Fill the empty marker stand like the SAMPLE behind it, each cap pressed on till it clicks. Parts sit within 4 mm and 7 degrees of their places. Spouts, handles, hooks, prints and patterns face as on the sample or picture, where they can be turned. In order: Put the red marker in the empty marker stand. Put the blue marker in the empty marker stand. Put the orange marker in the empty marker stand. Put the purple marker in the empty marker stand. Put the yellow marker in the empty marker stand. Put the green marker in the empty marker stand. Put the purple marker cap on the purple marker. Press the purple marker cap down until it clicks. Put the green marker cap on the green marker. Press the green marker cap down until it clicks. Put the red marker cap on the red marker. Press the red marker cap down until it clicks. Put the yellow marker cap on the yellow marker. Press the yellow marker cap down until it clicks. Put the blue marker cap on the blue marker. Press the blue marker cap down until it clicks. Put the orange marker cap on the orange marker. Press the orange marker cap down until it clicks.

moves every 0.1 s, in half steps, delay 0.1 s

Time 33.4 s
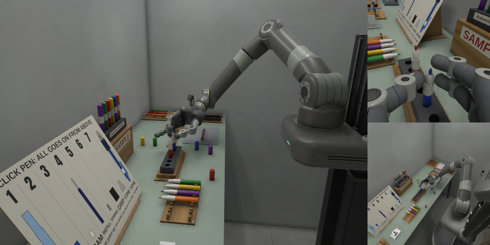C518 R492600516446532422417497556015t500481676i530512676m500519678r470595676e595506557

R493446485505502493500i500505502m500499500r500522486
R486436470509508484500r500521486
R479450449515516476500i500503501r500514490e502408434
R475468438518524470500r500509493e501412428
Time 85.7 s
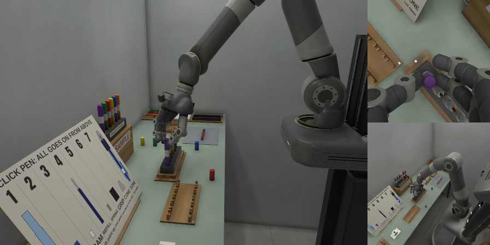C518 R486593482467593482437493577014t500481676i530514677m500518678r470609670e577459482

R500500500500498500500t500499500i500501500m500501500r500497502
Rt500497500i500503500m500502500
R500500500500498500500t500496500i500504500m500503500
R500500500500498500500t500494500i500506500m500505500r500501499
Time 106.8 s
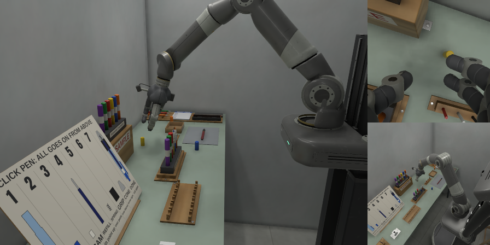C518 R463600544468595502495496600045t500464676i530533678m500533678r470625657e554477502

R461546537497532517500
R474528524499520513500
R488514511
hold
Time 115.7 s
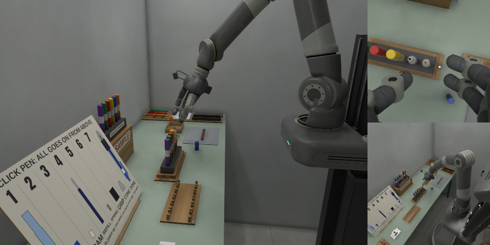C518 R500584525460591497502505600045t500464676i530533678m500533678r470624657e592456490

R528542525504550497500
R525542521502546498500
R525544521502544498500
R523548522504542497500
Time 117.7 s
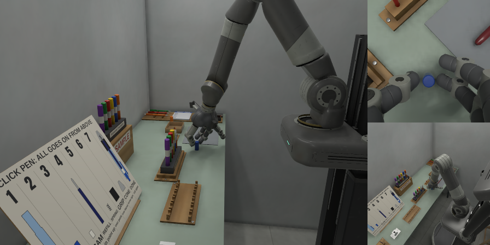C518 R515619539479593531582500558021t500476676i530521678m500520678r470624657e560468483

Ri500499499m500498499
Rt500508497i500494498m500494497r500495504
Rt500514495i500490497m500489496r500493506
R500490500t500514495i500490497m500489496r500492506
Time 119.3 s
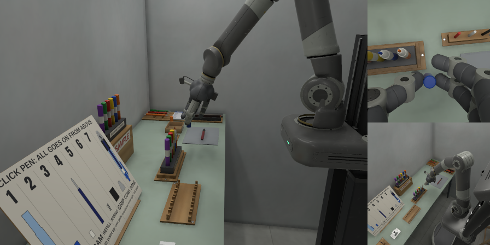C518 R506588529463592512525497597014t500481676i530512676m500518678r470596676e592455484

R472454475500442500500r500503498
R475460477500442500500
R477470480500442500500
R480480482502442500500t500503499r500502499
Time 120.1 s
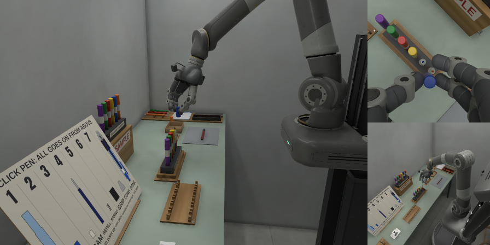C518 R496574519466592482441494580014t500481676i530513676m500518679r470599674e590456490

R493532495500466500500
R498536498500480500500
R500524498500490500500
hold
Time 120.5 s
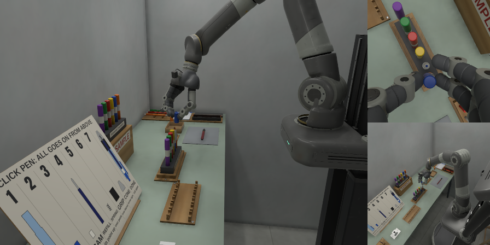C518 R494581518472592473421494561014t500481676i530513676m500518679r470600673e584460497

hold
hold
hold
R492508491
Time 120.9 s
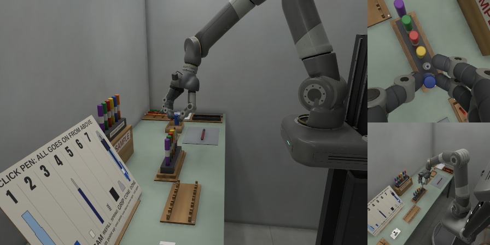C518 R494582518472592473420494560014t500481676i530513676m500518679r470601673e583460498

R486516482
R486526481
R491532486
R494534493
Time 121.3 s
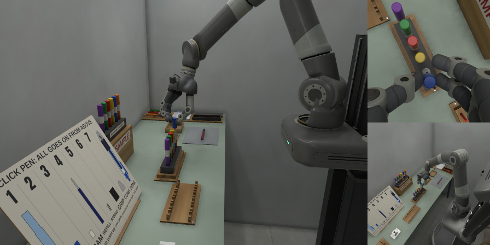C518 R492585515473592473420494560014t500481676i530513676m500518679r470601673e581461499

R498532498
R500526500
R502518502
R502510502
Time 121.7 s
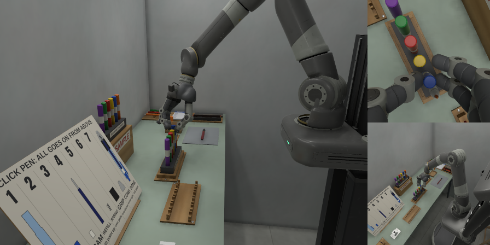C518 R491592514473592473420494560014t500481676i530513676m500518679r470601673e578463502

hold
hold
Rt500502499m500494498
R500500500500498500500t500501500m500498499
Rt500499500i500501500m500501500
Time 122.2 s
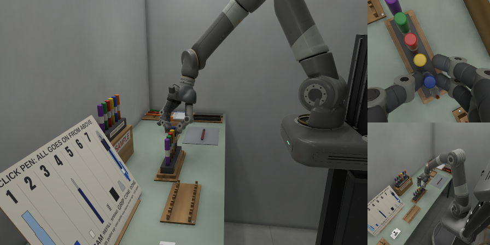C518 R491593514472592473420494560014t500481676i530513676m500518679r470601673e577464502

R500500500500498500500t500498500i500503500m500502500
Rt500496500i500504500m500503500
R500498500500498500500t500495500i500505500m500504500
R500486500t500493500i500510501m500507500r500512493
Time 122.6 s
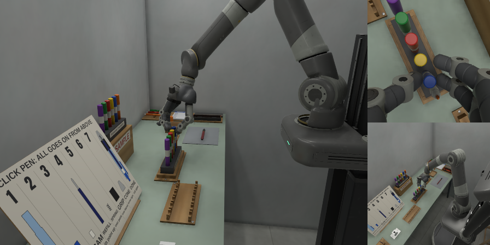C518 R491593514473592473419494559019t500478676i530515676m500521679r470601673e577464502

R498474500500502500500t500494500i500509501m500506499r500518489
R489464506497504495500i500507501m500504499r500518488
R479464515494504491500i500504501r500512491
R472482520492502489500r500508494
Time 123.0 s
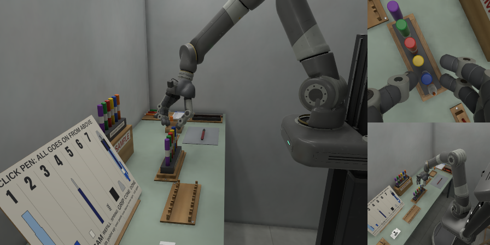C518 R490587515475592472420496560031t500472676i530525677m500527678r470618663e578463501

R473500518491500488500r500505496
R484510512
R495514503498500498500m500499500r500501499
R502520498
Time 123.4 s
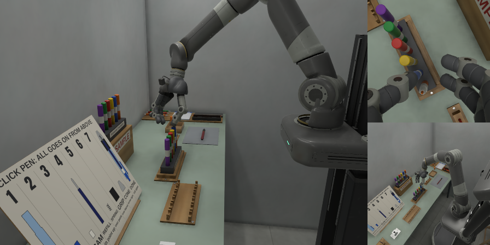C518 R485587518481592467420505560032t500472676i530526678m500527678r470624658e572467505

R502528500
R502536500t500499501
R502542500t500498502
R500544500t500497503
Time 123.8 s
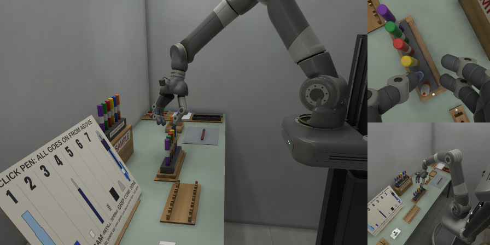C518 R486588517481592466420506560029t500474674i530526678m500526678r470625657e571468506

Rt500495503
Rt500495504
R500542500t500494504
R500540500t500488505i500506500m500506500
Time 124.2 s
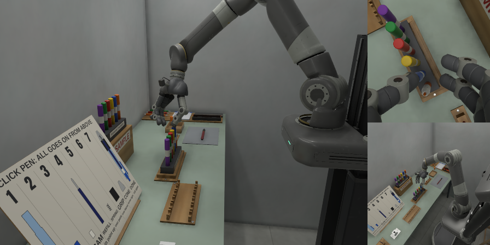C518 R486588517482592465421508560029t500474673i530526678m500526678r470625657e570469507

R498524500t500485505i500507500m500507500
R498504502t500484505
R498474511506506507500t500486504
R497440525506516507500t500496501
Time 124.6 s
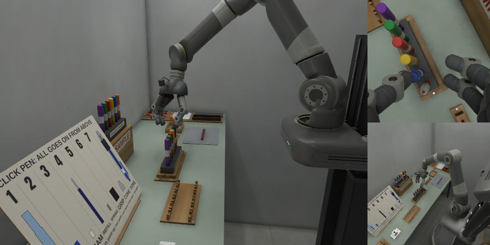C518 R486588518482592466421507561048t500461678i530532678m500533678r470625657e571468506

R499440555505532505500t500504498
R498468578503548504500
R499486590503556504500t500505498
R500486590503556505500t500503499
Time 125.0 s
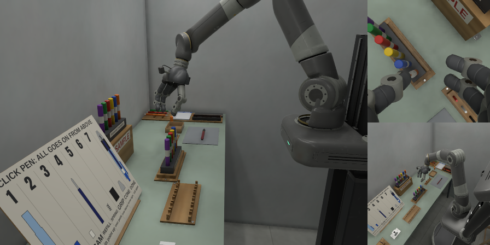C518 R485578532471592475441503581047t500462677i530533678m500533678r470625657e576464503

R500484588503554505500
R499486590503554504500
R499490590503556504500
R500494590505556503500
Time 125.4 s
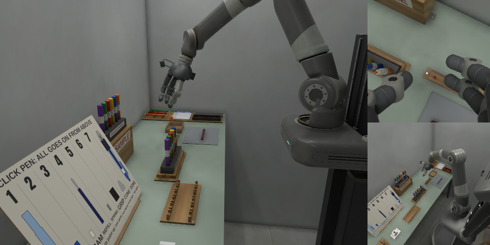C518 R485575553461592491480500598046t500464676i530533678m500533678r470625657e578463502

R500500588505556503500
R496508589505556503500
R496518589505556503500e471518510
R496526589505556503500
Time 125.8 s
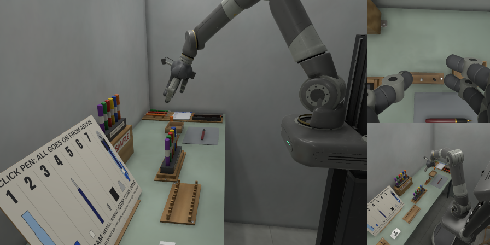C518 R485575573460591511523498597046t500464676i530533678m500533678r470625657e574465503

R496534589505556503500
R496542589505554503500
R494550589505554503500
R494556589505556505500
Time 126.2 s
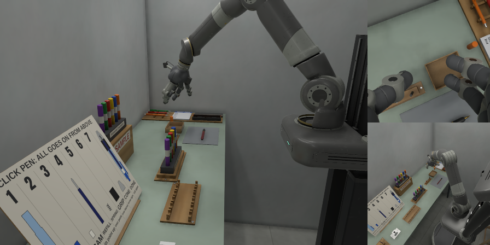C518 R485583593466590529561498579046t500464676i530533678m500533678r470625657e564472506

R494562589505556505500
R496566589505556503500
R494564587505554503500
R493564585505552503500
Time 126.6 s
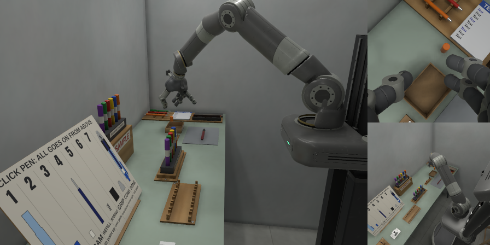C518 R484596614479588542589499546046t500464676i530533678m500533678r470625657e547488509

R494558579504548501500e442610526
R494554571504544501500e458608533
R497540552504534501500e473588526
R496528531502520502500e485560517
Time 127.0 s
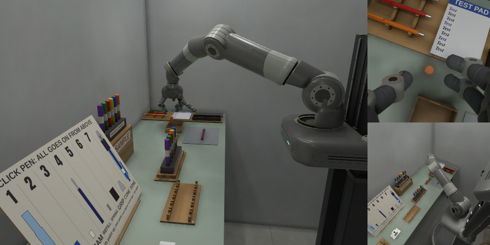C518 R484608630495587549599499512046t500464676i530533678m500533678r470625657e534512515

R499512516502510502500e493530508
hold
hold
hold
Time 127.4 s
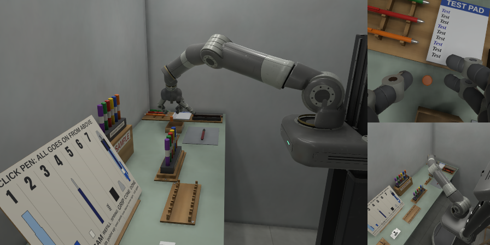C518 R484611634498587550600500505046t500464676i530533678m500533678r470625657e532520518

hold
R500524500t500504500i500497500m500497500
R500546500t500512500i500488500m500489500
R498546500t500513500i500488500m500488500
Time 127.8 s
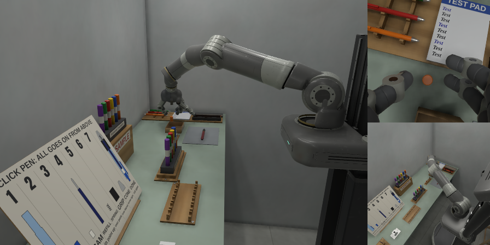C518 R484614634498587550600500505043t500466676i530532678m500532678r470625657e532521518

R498532498t500513500i500488500m500488500
R500516498t500503499i500498499m500498499
Rt500509497i500493498m500494498r500496504
Rt500502500i500499500m500499500r500500499
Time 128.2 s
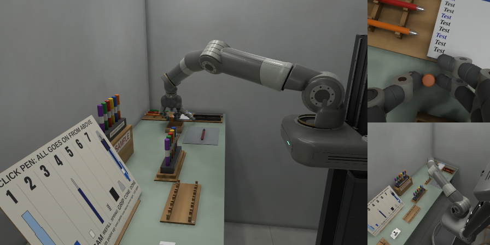C518 R483620634498587550600500505020t500478676i530520678m500521678r470625657e531526519

Rt500508498i500494499m500494499r500497502
Rt500513495i500490497m500490497r500495504
Rt500517493i500487495m500485495r500492506
R502490500t500514494i500491496m500487495r500492506
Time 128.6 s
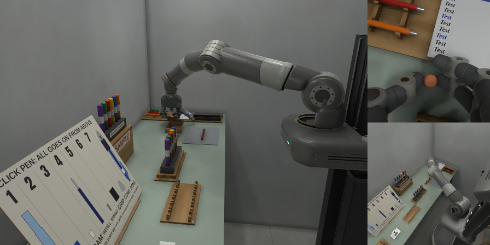C518 R483620634498587550600500506013t500483674i530512676m500519677r470620660e531526519

R502474500t500512496i500496499m500485495r500492506
R502452491500494500500t500509497i500500501m500486496r500492505
R503432477500486500500t500507498m500487496r500492505
R507432456500472500500t500506498i500502501m500488496r500492505
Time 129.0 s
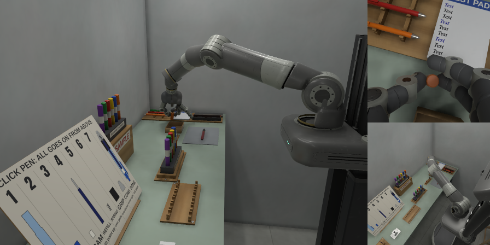C518 R484613632496587550600500509012t500485674i530506674m500521678r470610668e531521517

R513452434502458500500t500504498i500503501m500489496r500492505
R514470419502450500500t500502499i500505502m500491497r500492504
R512474412500448498500t500501500i500505502m500492498r500492504
R514474411500446498500m500491497r500493504
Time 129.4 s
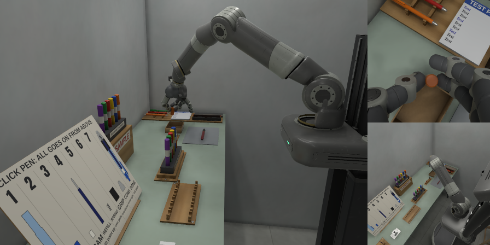C518 R485603617480586547591499541013t500483675i530510675m500520678r470600673e540497510

R512474412500444500500t500504499i500501500m500491497
R512472414500446500500
R513472416500446498500
R513474416500444498500
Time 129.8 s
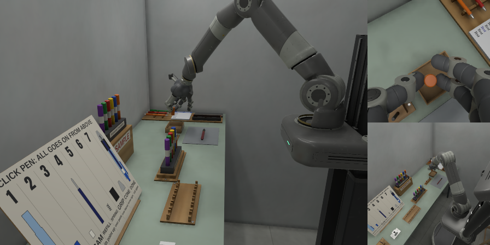C518 R488597597463585537567497574013t500482675i530512676m500519678r470595676e560478511

R513472416498444500500i500500501
R515472417498446500500
R513474417498446498500e580480522
R511474416498444498500t500504499m500493498e570486520
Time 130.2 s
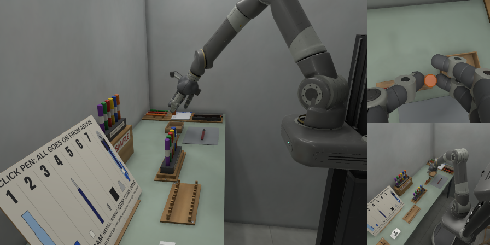C518 R490590577451585520530495595013t500482675i530512677m500519678r470595677e580468515

R512474420498444500500i500501500m500494498
R511474418498444500500t500503499r500501499
R511474416498446498500r500503498
R509474416498446498500i500501500r500505497
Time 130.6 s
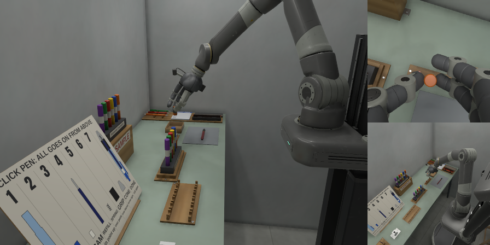C518 R492584558448585499487493599014t500482676i530512677m500519678r470595676e593465516

R509474416498444498500r500506497
R509474418498444498500t500503499
R509474418498446498500
R508482423498448498500
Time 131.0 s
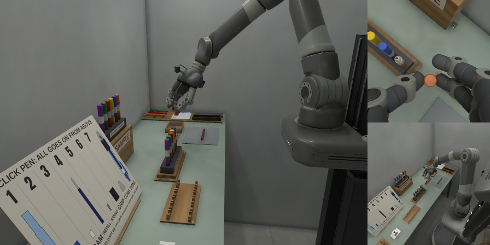C518 R494579538454586479448493585014t500482676i530513677m500519678r470601673e598463514

R506498440498452498500
R502516463498462498500r500499501
R499528484498476498500
R499526496498486498500
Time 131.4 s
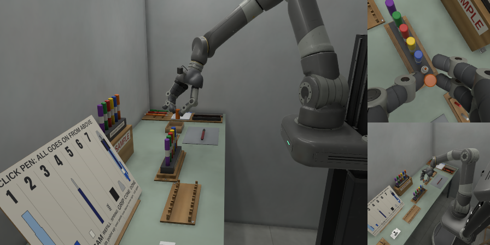C518 R496579526464587466423493563014t500482676i530513677m500519678r470601673e597464516

R500514500
hold
hold
hold
R492506491e499506506
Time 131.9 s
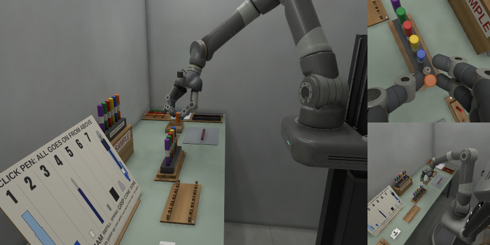C518 R495582526466587464420494560014t500482676i530513677m500519678r470600674e595467520

R486514482e492508510
R486524481
R489530486
R494534493
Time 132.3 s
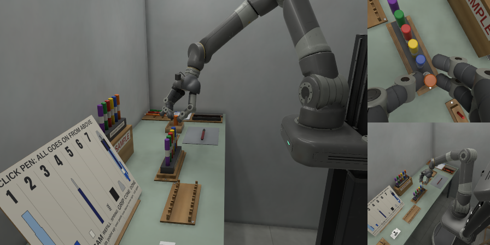C518 R493586522466587463420494560014t500482676i530513677m500519678r470600674e592469523

R500532498
R500526500
R500518500
hold
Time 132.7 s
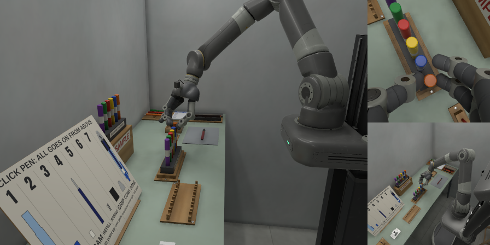C518 R492593522466586463420494560014t500482676i530513677m500519678r470600674e591472526

R502502500
hold
R500500500
Rm500495499r500499500
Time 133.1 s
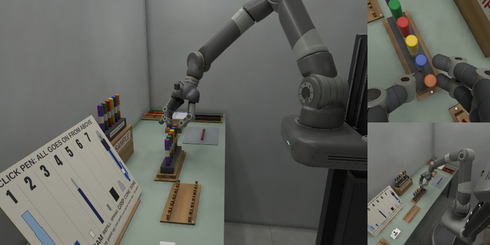C518 R493593522465586464421494560014t500482676i530513677m500519678r470600674e591472526

Rt500501500m500498500
Rt500499500i500501500m500501500r500501500
R500500500500502500500t500498500i500503500m500502500r500501500
Rt500496500i500504500m500503499
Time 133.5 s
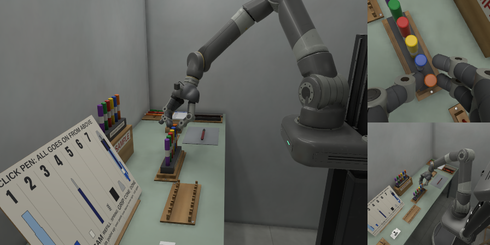C518 R492593522465586464421494561016t500481676i530514677m500520678r470600674e591472526

R500500500500502500500t500495500i500505500m500504500
R500498500t500491500i500510501m500507500r500511493
R500486500i500509501m500504500r500515490
R498472502i500507501r500516489
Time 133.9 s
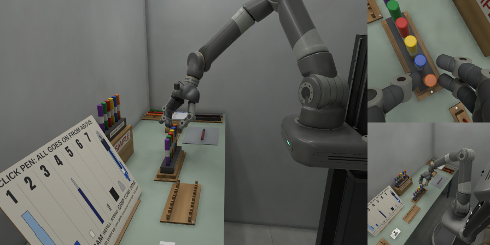C518 R492593522465586464421494562027t500475676i530521677m500526678r470605671e591471526

R489464508499498494500r500515489
R480464512498496488500
R471480518497498484500i500501500r500507494
R471498518497500484500
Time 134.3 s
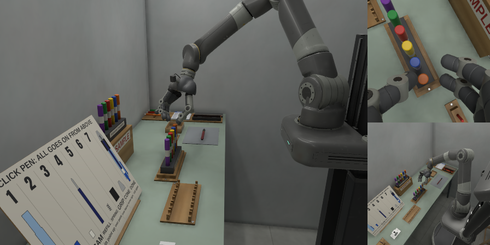C518 R490585524470588463420499560032t500471676i530526678m500526678r470622659e589470523

R482510510498500490500
R493514504
R502518500
R504526497
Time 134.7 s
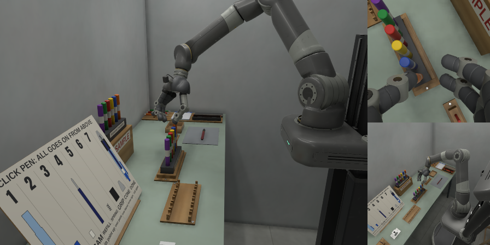C518 R486587526476589461421505561032t500471676i530526678m500526678r470624657e583474525

R502534500
R502542500
Rt500498502
R500540502t500497503
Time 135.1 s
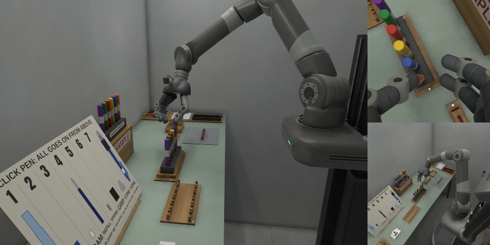C518 R487588525477588459421507561029t500474673i530526678m500526678r470624657e582475527

Rt500496504
Rt500495504
R498538500507498505500t500495505
Rt500495505
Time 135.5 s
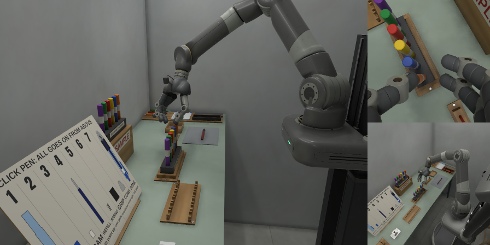C518 R488588525478588459421508561030t500473674i530526678m500526678r470624657e581475527

hold
hold
Rt500497504
R498534500t500487503i500508500m500508500
R498520500t500485503i500509500m500509500
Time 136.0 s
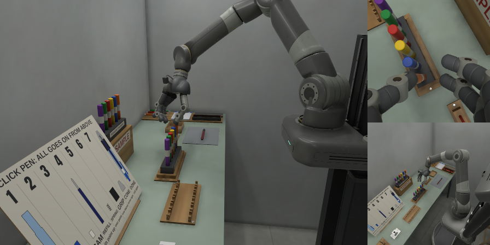C518 R487588525479589459421509560032t500471676i530526678m500526678r470624657e581475527

R500496500t500483502
R504460499t500487501i500504500
R523430495t500495500
R555418490t500504498e563446448
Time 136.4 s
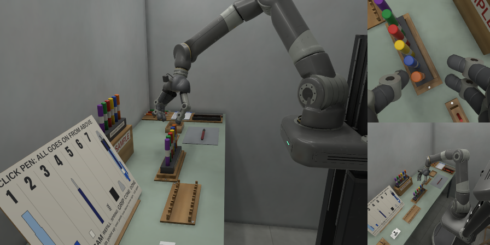C518 R488582526477589461420506560056t500456678i530535678m500535678r470624657e586470521

R573424487t500507498
R571436489
R557452490
R539468492
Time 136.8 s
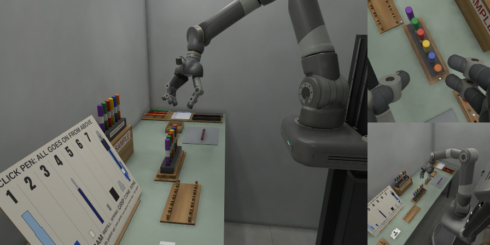C518 R501568523475589462420504561051t500460676i530535678m500535678r470624657e597461510

R522482495
R510492500
R502498502
hold
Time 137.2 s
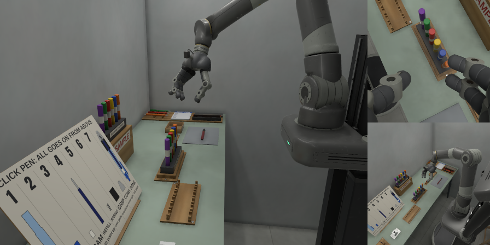C518 R507563522476589462420504560050t500462676i530535678m500535678r470624657e600458504

hold
hold
hold
hold
